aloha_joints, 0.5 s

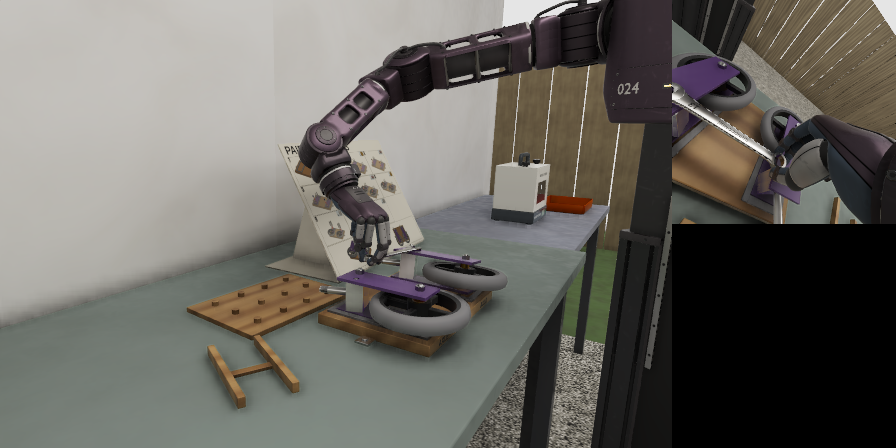R joints 79 42 -113 66 138 -64 -109, 479 -190 98, -1 3 -100, -37 93 3, 11, tips 12 27 104, 19 52 105, 5 49 105, -8 36 47, -18 35 43. Torso joints 777. Base. Camera 836 448 307, -41 -89 -21, -91 42 1
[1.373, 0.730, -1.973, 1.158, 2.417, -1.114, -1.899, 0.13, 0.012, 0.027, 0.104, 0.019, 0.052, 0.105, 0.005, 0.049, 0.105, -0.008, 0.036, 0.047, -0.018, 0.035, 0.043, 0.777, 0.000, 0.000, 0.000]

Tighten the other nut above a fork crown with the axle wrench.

[1.399, 0.733, -2.014, 1.179, 2.442, -1.100, -1.905, 0.01, 0.015, 0.044, 0.098, 0.018, 0.041, 0.101, 0.005, 0.044, 0.103, -0.008, 0.035, 0.047, -0.018, 0.034, 0.044, 0.777, 0.000, 0.000, 0.000]
